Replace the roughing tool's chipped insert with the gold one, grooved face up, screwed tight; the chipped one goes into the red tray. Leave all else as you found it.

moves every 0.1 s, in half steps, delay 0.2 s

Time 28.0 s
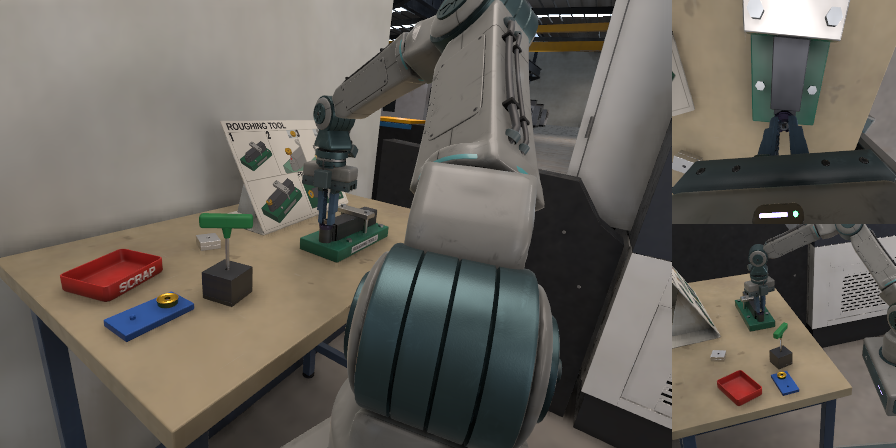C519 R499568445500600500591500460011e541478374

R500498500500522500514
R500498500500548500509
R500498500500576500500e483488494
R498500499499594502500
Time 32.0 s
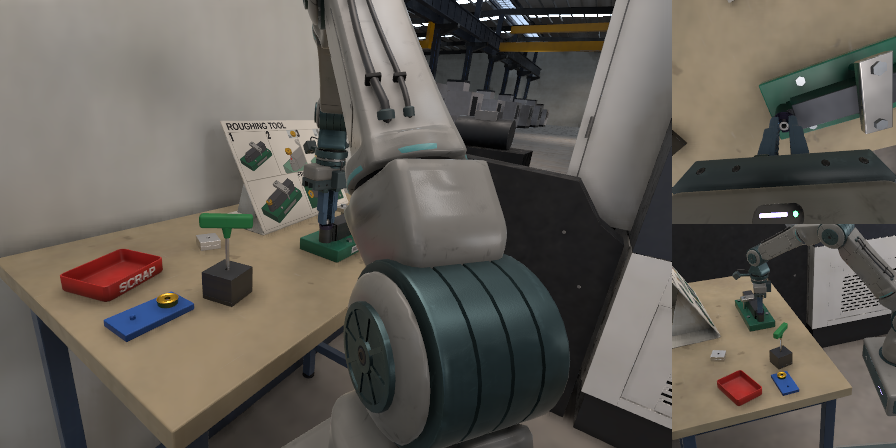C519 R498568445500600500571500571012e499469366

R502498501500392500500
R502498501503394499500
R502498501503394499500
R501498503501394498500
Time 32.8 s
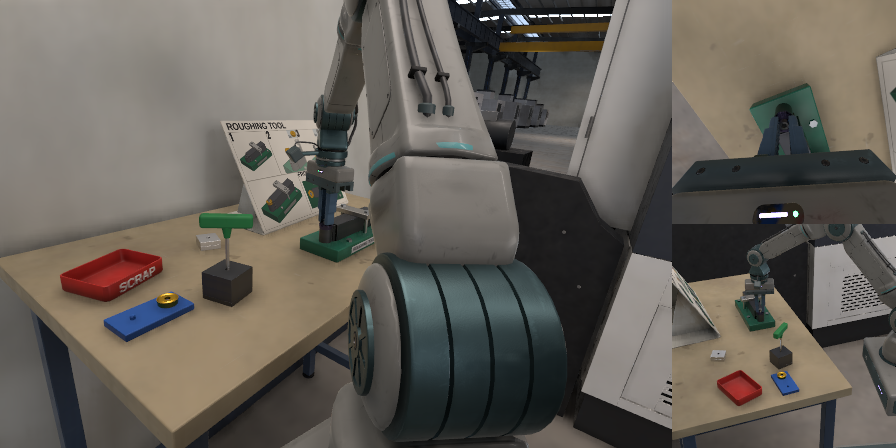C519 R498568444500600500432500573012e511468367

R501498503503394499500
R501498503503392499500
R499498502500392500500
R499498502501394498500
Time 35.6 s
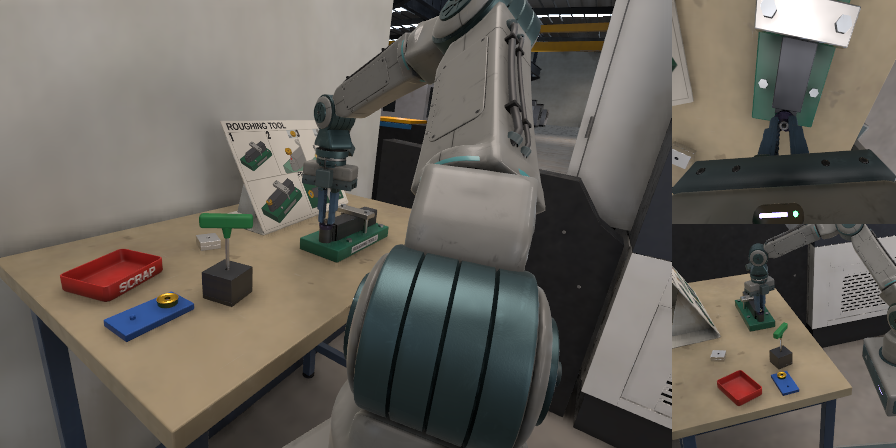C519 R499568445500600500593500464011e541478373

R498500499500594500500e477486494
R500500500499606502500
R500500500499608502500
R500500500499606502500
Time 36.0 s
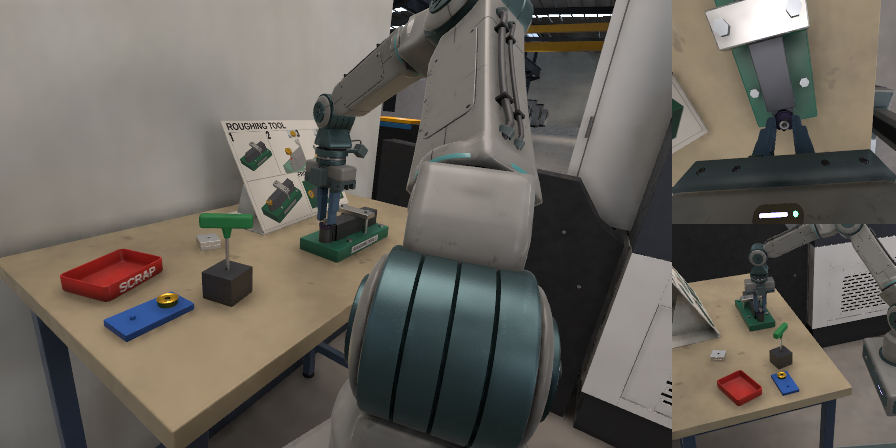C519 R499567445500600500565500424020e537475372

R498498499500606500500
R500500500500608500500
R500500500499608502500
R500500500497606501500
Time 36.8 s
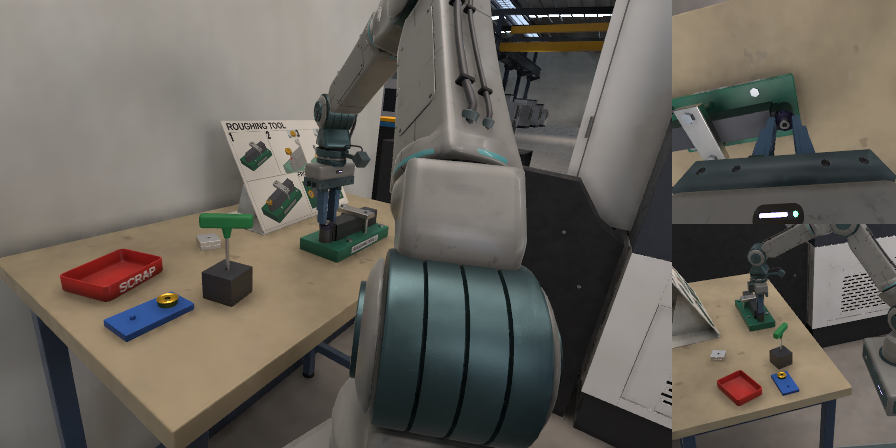C519 R499567445500600500425500433020e524470369

R498500499499606502500
R500500500499606502500
R500500500499606502500
R500500500500606500500e476498496
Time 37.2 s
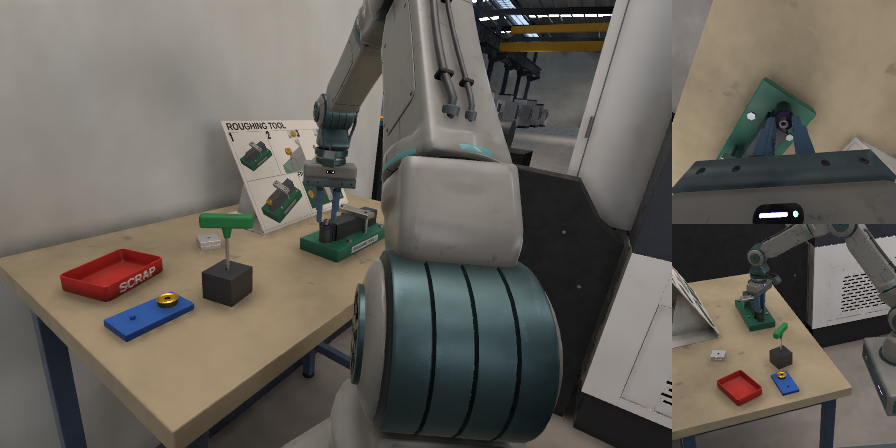C519 R499567445500600500400500505020e518468368

R500500500500608500500
R500500500499608502500
R500500500499606502500
R500500500499606502500
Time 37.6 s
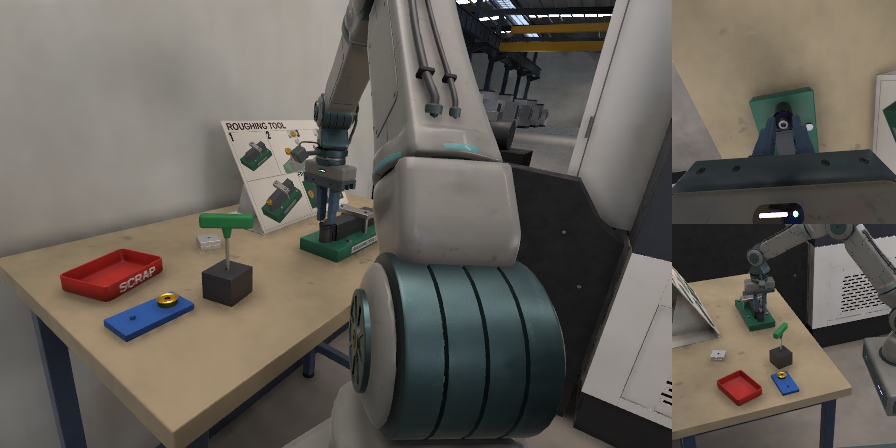C519 R499567445500600500432500574020e512468367

R500500500499606502500
R500500500499606502500
R500500500497608501500
R500500500497608501500
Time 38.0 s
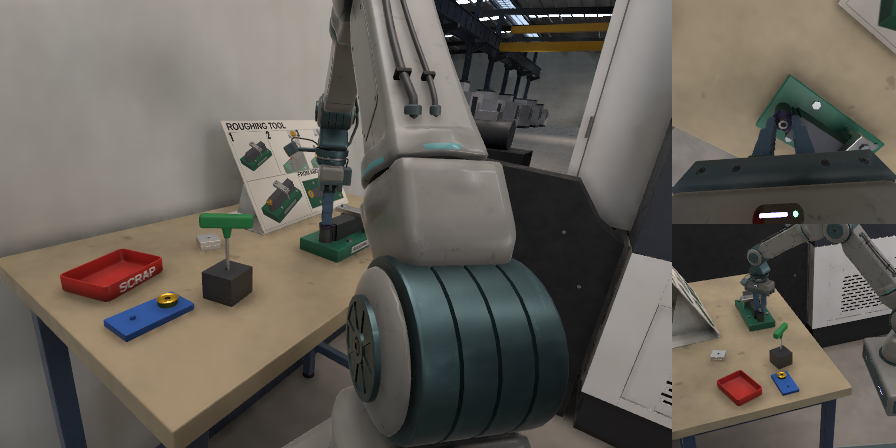C519 R499567445500600500503500600020e506468366

R500500500500604500500e475504498
R500500500500584500500
R501500498500562500500
R500500500500534500500
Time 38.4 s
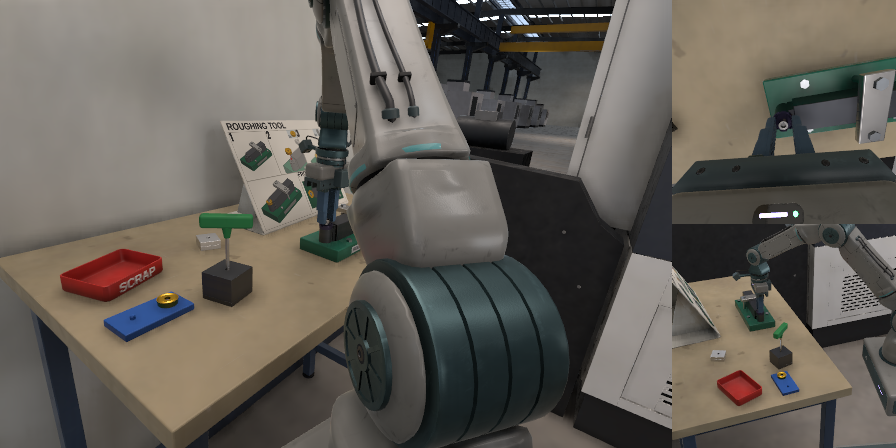C519 R499567445500600500572500569020e500469366

hold
hold
hold
hold
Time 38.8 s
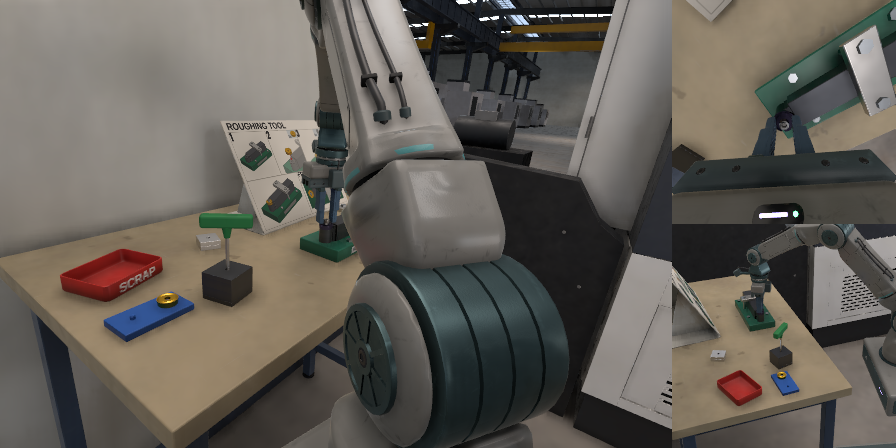C519 R499567445500600500589500545020e498469366

hold
R500502500
hold
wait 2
R500500500500478500479
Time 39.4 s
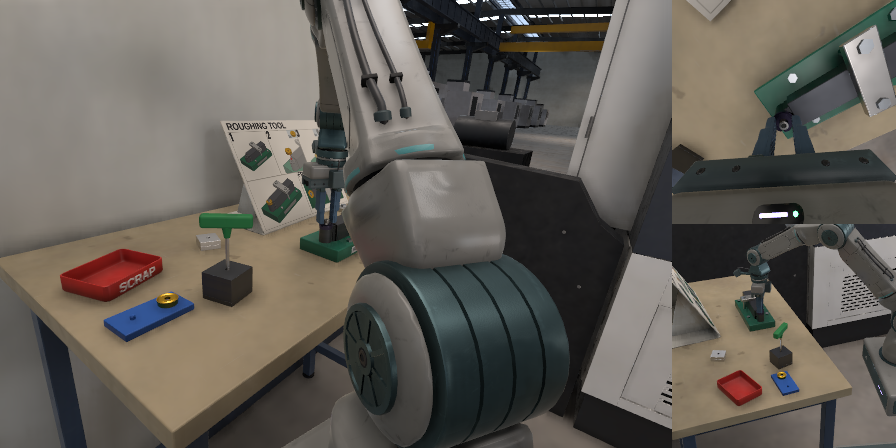C519 R499567445500600500589500546020e498469366

R500500500500454500500
R500500500500426500500
R500500500501406498500
R499498502501396498500
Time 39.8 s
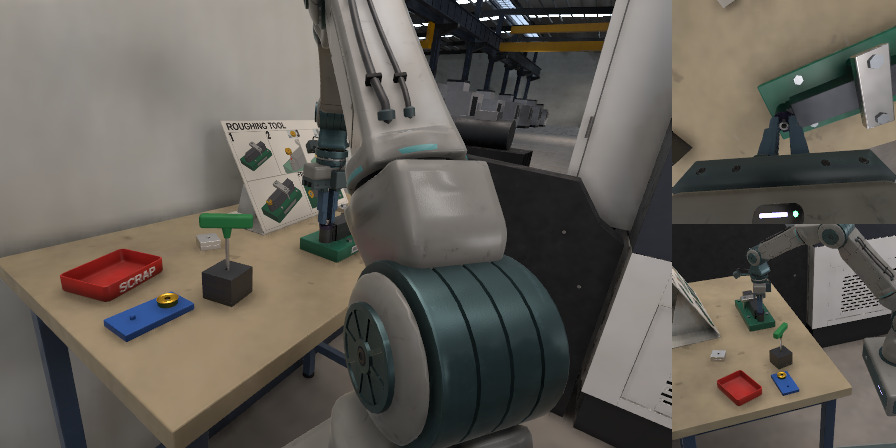C519 R499568445500600500581500559012e499469366

R501498503501392498500
R501498503502392501500
R501498503502394501500e537496504
R501498503503394499500
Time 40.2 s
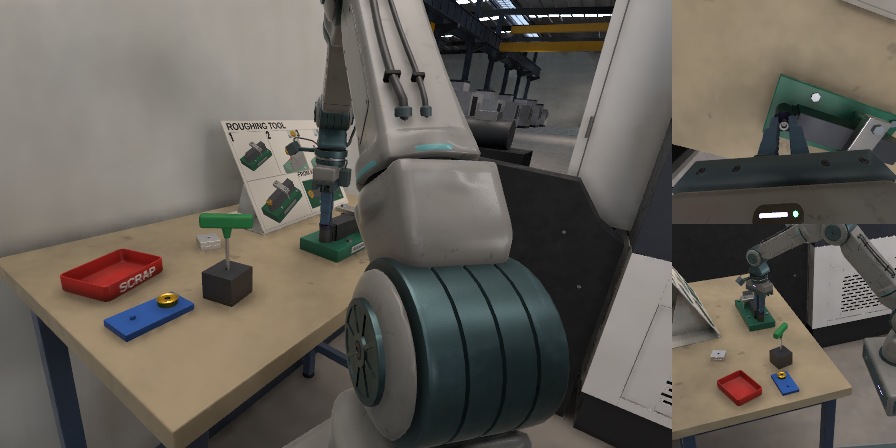C519 R498568445500600499512501599012e504468367

R501498503503392499500
R501498504503392499500
R501498504502394501500
R501498504502394501500
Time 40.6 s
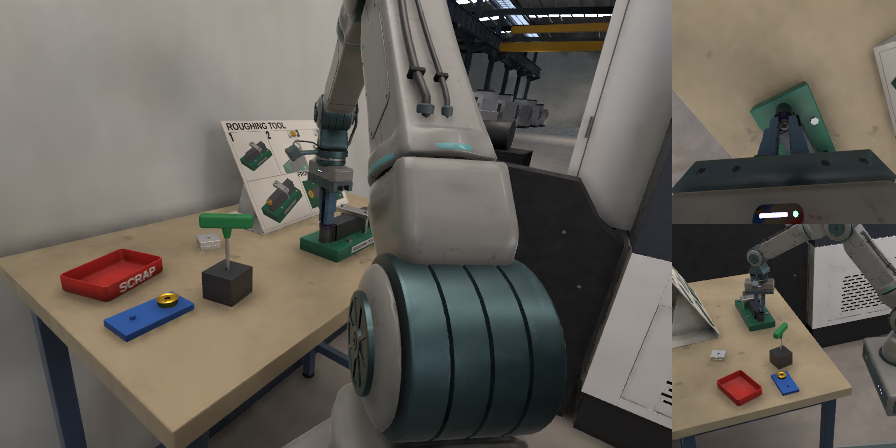C519 R498568444500600500447500585012e510468367

R501498504503394499500
R501498504503392499500e534504506
R501498504503392499500
R501498504502394501500
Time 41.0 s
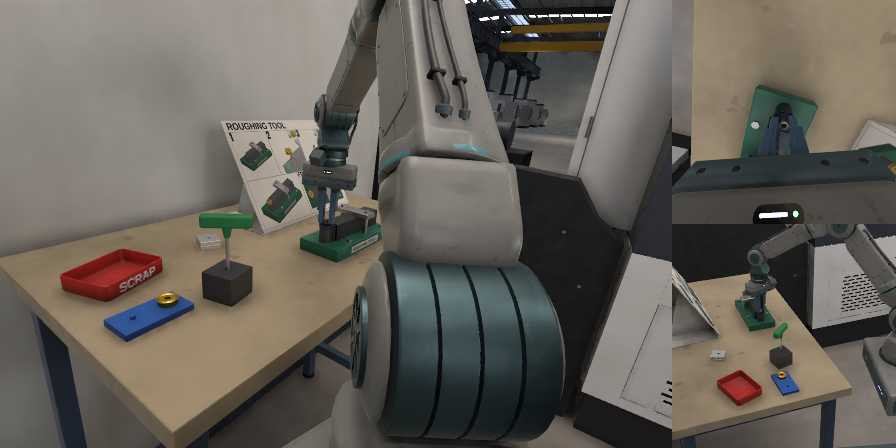C519 R499568444500600499403500523012e516468368

R501498504503394499500
R499498504503392499500
R499498504503392499500
R499498504502394501500e536512506
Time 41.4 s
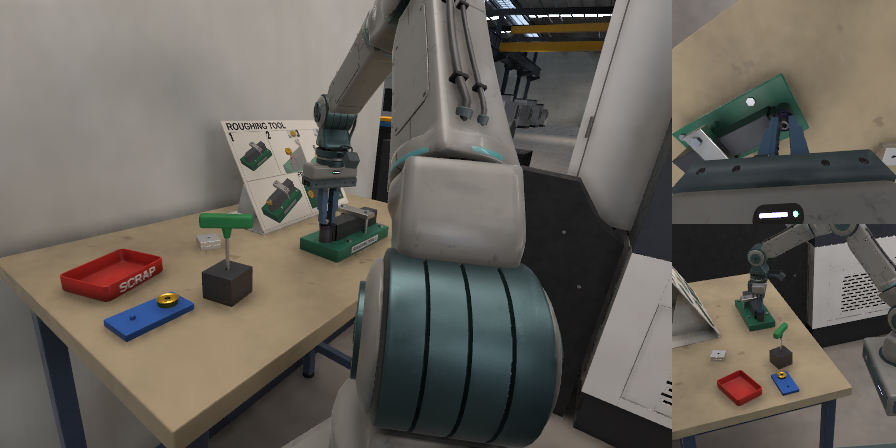C519 R499568444500600500420500440012e523469369

R499498504502394501500
R499500504502392501500
R499500502503392499500
R499500502503394499500
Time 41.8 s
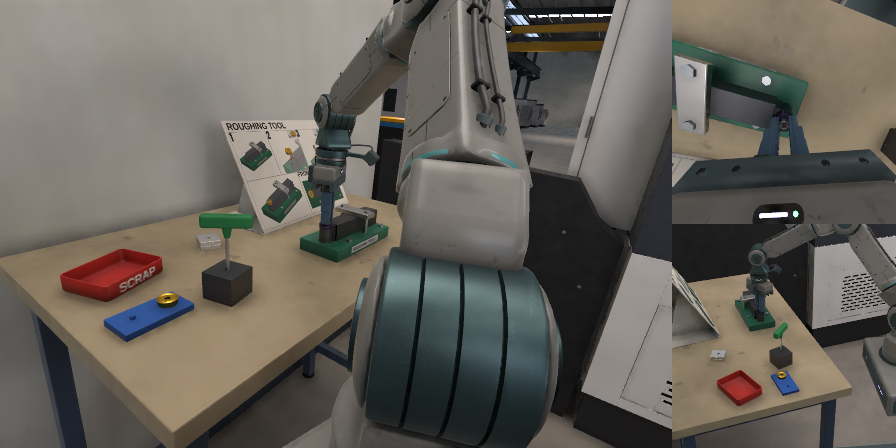C519 R499568445500600500485500401011e529472371

R499500502502394501500
R499500502500392500500e536520511
R499500502501396498500
R499500502502416501500
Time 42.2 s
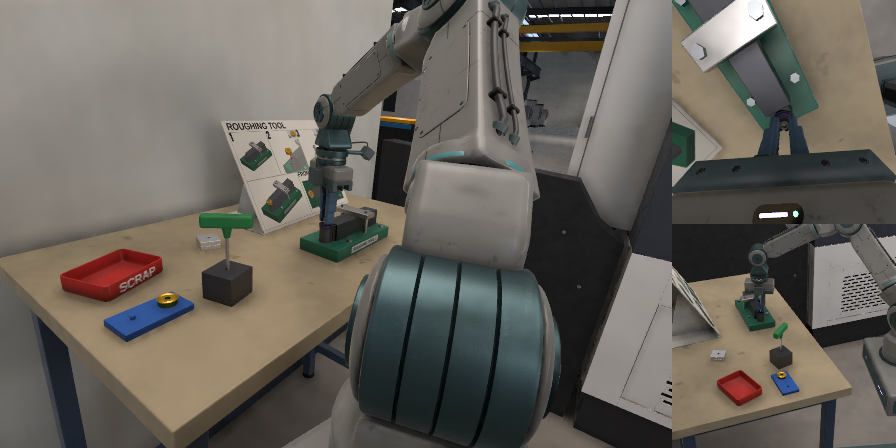C519 R499567445500600500559500419011e535474372

R499500502502438501500
R499500502500466500500
R499500502500488500500
hold
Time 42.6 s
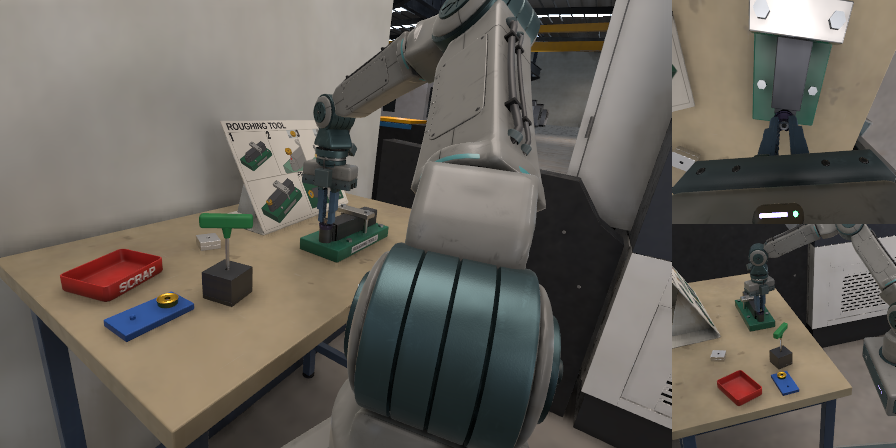C519 R499567445500600500593500463011e541478374

hold
R499500502502522501515
R500500500502548501509
R501500498500576500500
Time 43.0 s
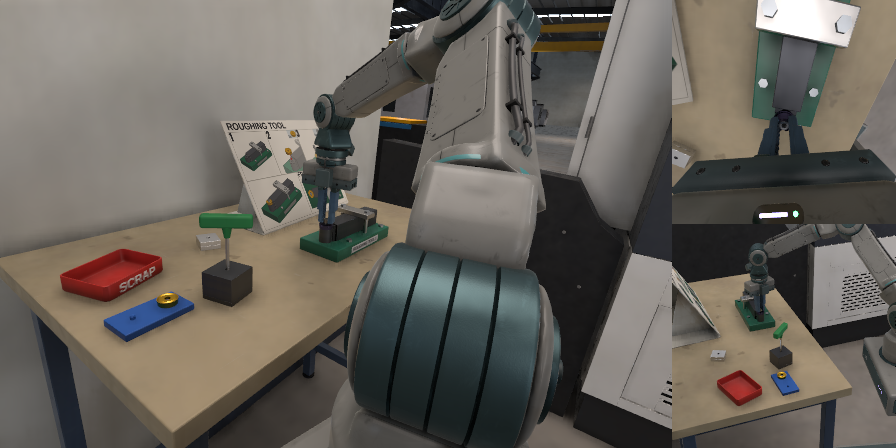C519 R499567445500600500593500464014e541478374

R499500497499596502500
R498500499499606502500e475486493
R500498500497606501500
R500500500497606501500
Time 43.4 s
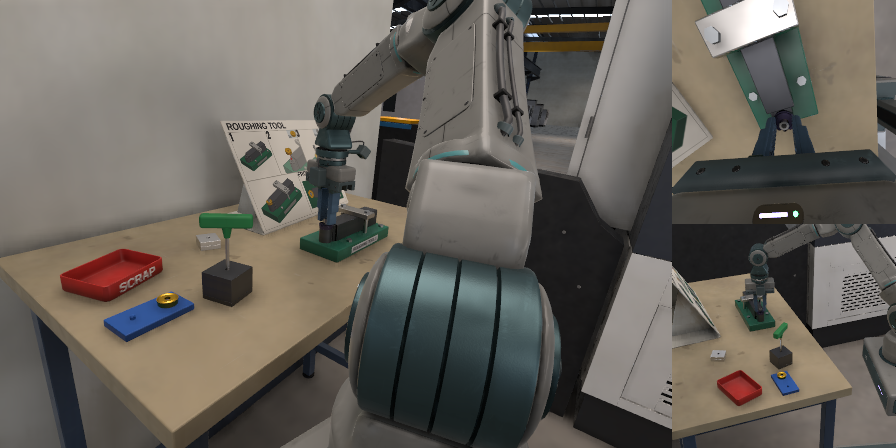C519 R499567445500600500558501418020e537475372

R500500500500608500500
R499500497500608500500
R500498500499606502500
R500500500499606502500
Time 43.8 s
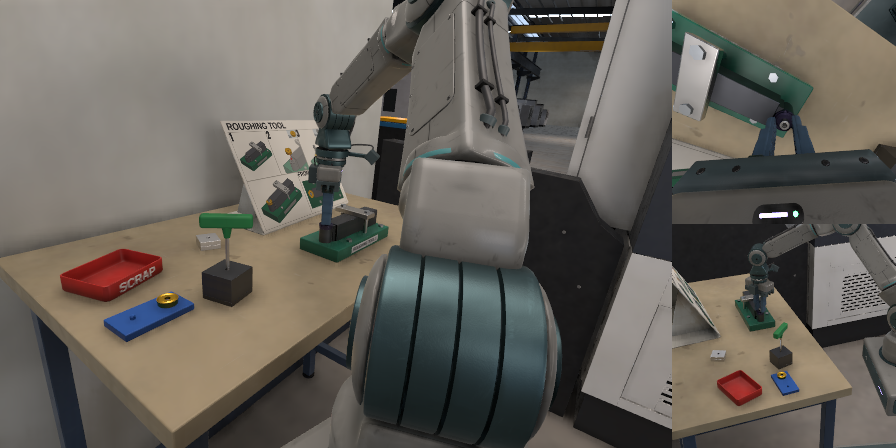C519 R499567445500600500484500401020e531472371

R500500500499608502500e474494495
R500500500498608499500
R500500500497606501500
R498500499499606502500
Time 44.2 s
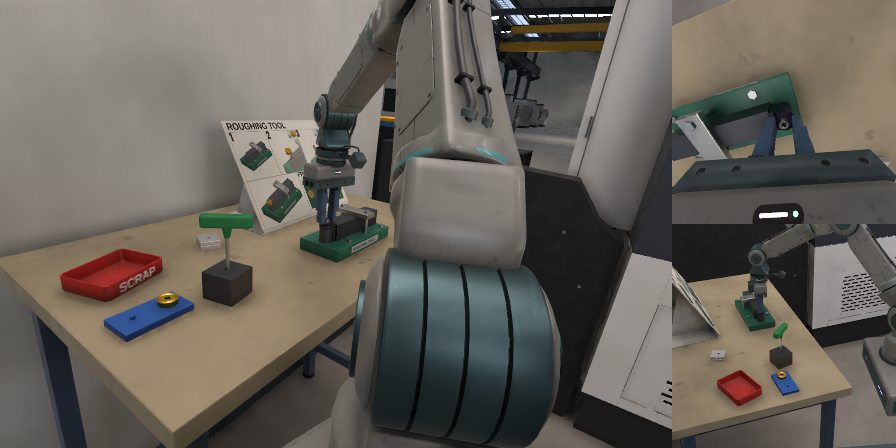C519 R498567445500600500419500441020e524470369

R500498500500606500500
R500498500500608500500
R500500500499608502500
R500500500499606502500e478496496
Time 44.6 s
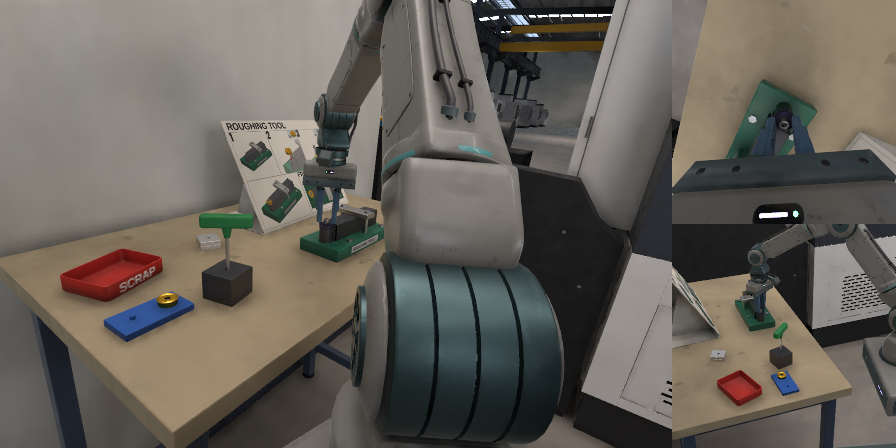C519 R499567445500600500401500514020e518468368

R500500500499606502500
R500500500499606502500
R500500500499606502500
R500500500498608499500
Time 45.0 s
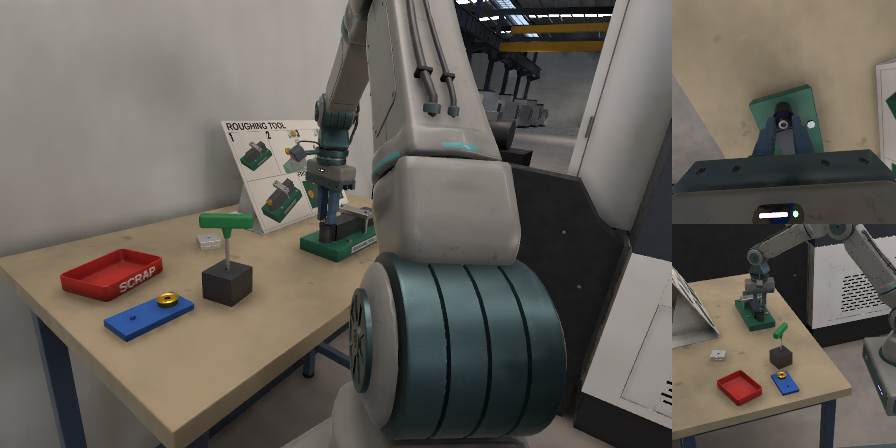C519 R499567445500600500440500580020e512468367

R500500500498608499500
R498500499500606500500
R500500500499606502500
R500500500499606502500e478504496
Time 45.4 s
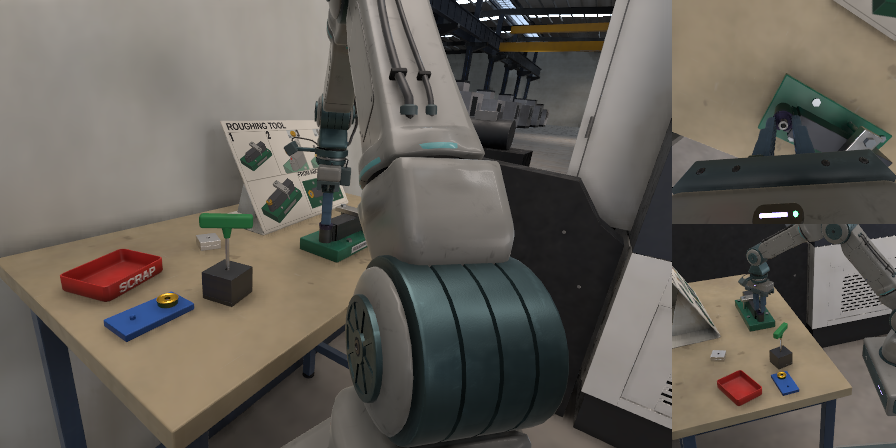C519 R499567445500600500513500599020e505468367

R500500500500604500500
R501500498500586500500
R500500500500562500500
R502500501500534500500
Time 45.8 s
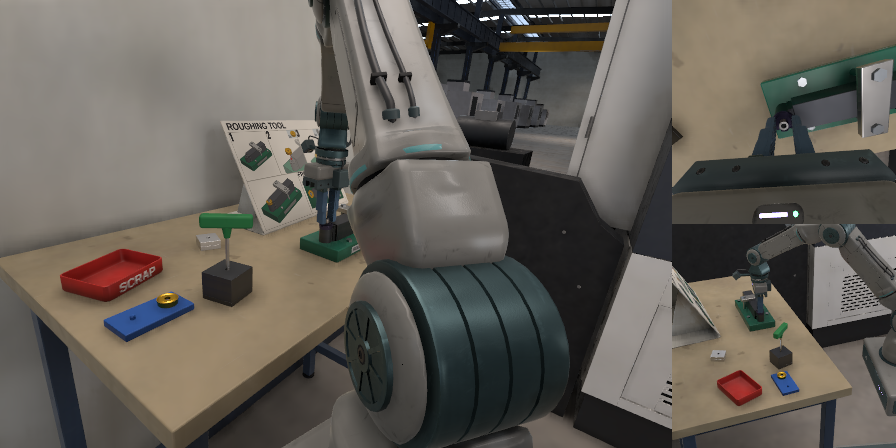C519 R499567445500600500577500563020e500469366

hold
hold
R500500500
R500500500500496500479
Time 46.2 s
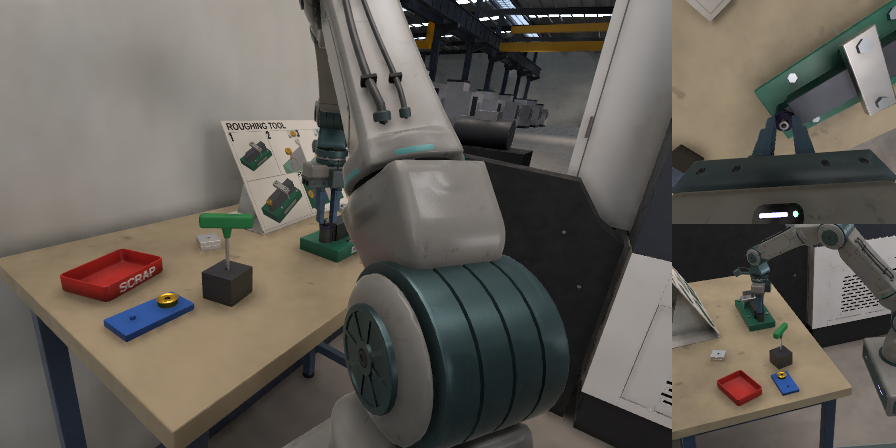C519 R499567445500600500589500545020e497469365

R500500500500478500500
R500500500500454500500
R500500500500426500500
R500500500500406500500
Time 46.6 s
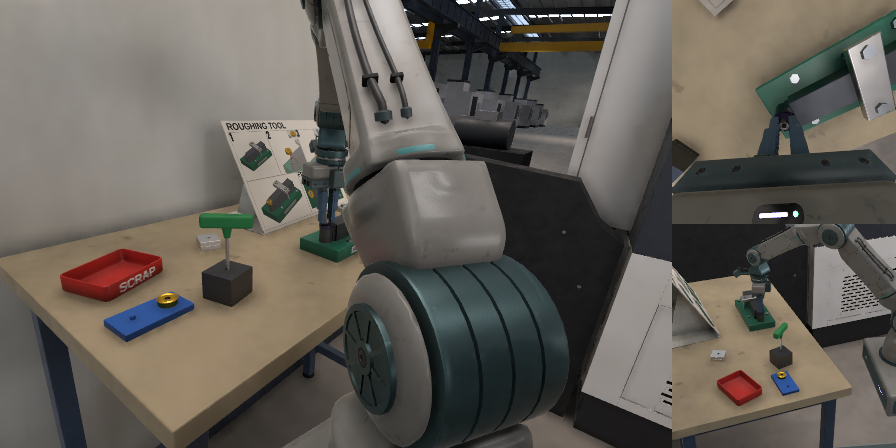C519 R499567445500600500584500555012e498469366

R499500502501396498500
R499500502501394498500
R501500503503392499500e537496504
R501500503502392501500
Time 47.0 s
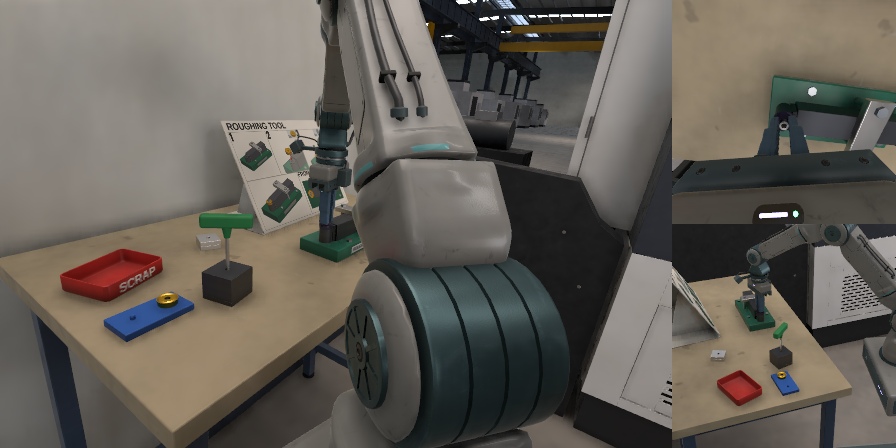C519 R498567445500600500531500595012e502468366

R501500503502394501500
R501500503501394498500
R501500503501392498500
R501500504503392499500
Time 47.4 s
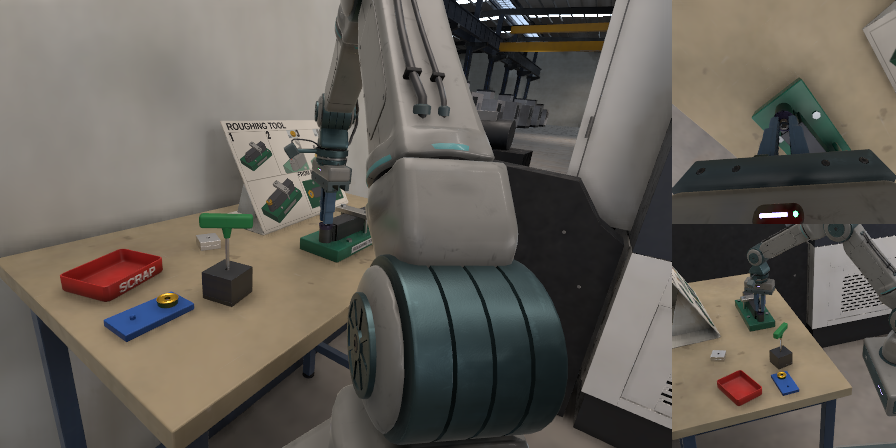C519 R498567444500600500464500593012e509468367

R501500504502394501500
R501500504503394499500
R501500504503394499500e534504506
R501500504503392499500
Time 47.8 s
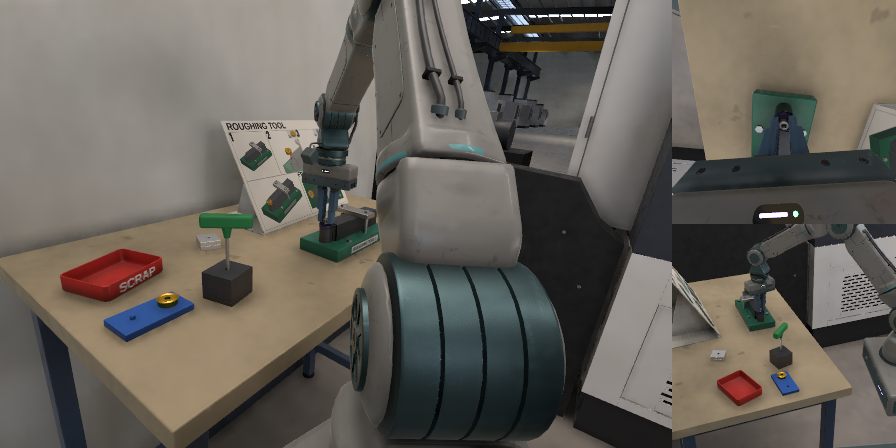C519 R499567444500600499405500532012e515468368

R501500504502392501500
R499500504502394501500
R499500504503394499500
R499500504503392499500
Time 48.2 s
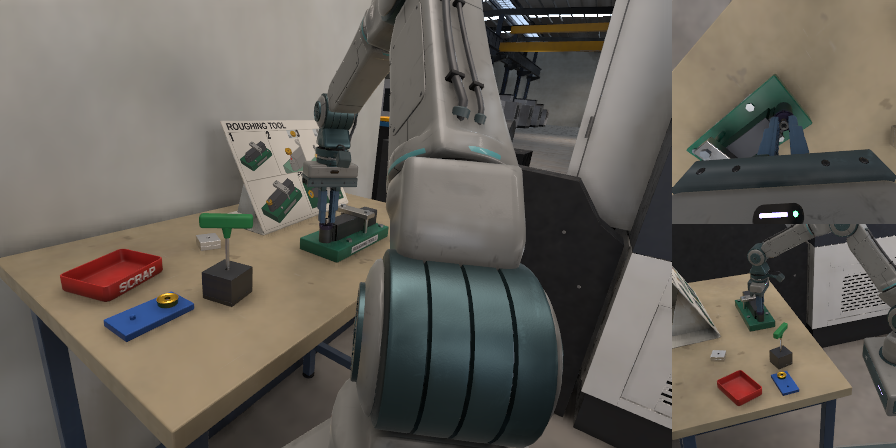C519 R499567444500600500410500456012e522469369

R499500504503392499500
R499500504501394498500e535514508
R499500504501394498500
R499500502502392501500
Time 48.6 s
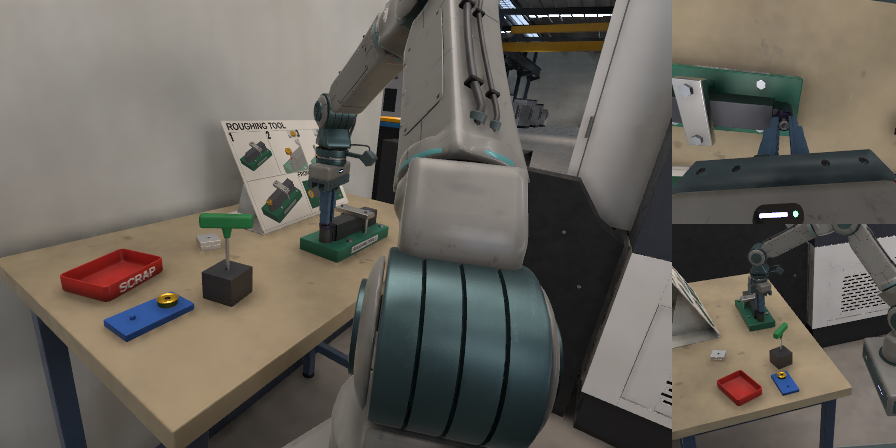C519 R499567445500600500466500406012e527471370

R499500502502392501500
R499500502502394501500
R499500502500394500500
R499500502500396500500
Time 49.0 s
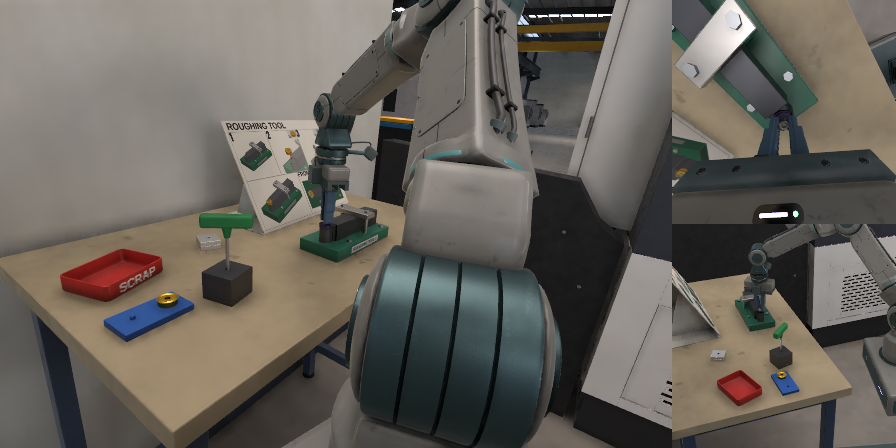C519 R499567445500600500542500409012e534474372

R500500500501414498500
R500500500503438499500e521514505
R500500500502466501500
hold
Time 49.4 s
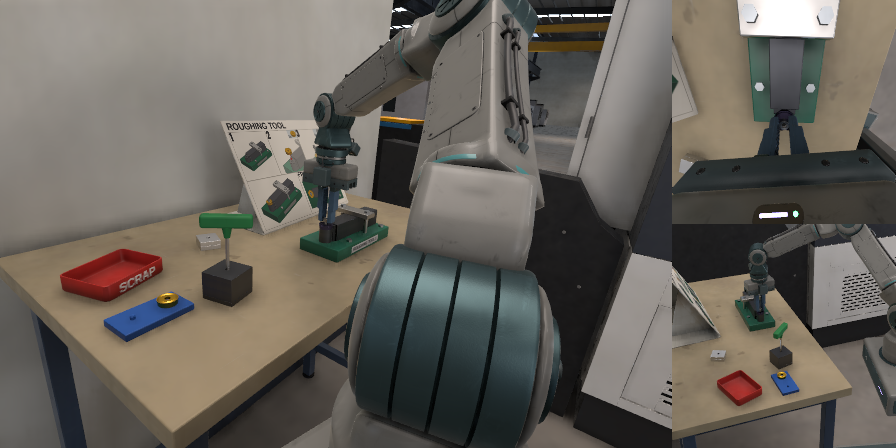C519 R499567445500600500589500455012e539477373

hold
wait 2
R500496500
R500494500
R500492500
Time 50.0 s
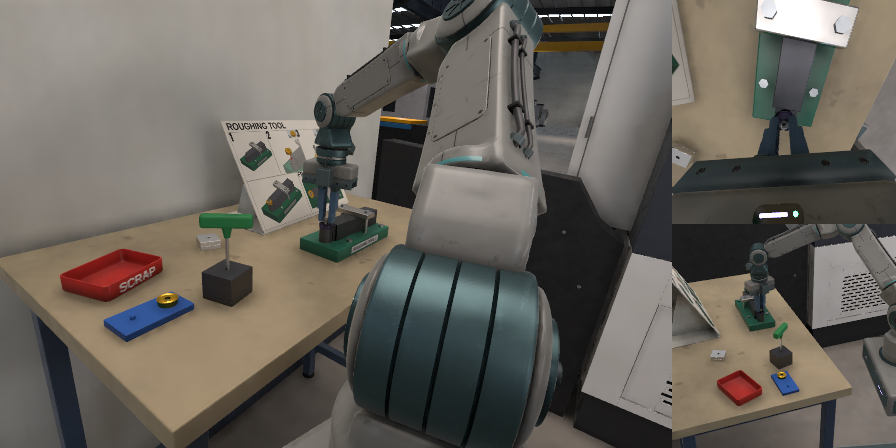C519 R499567445500600500593501464012e542478373

hold
hold
hold
R500484500
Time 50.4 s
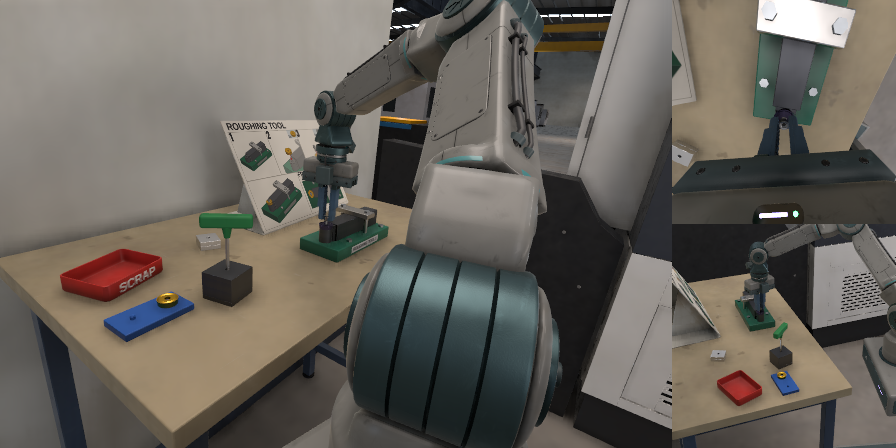C519 R499566445500600500593501464012e542478373

R496470501
R474464501508502503500
R449470501516504503500
R416482502523508506500
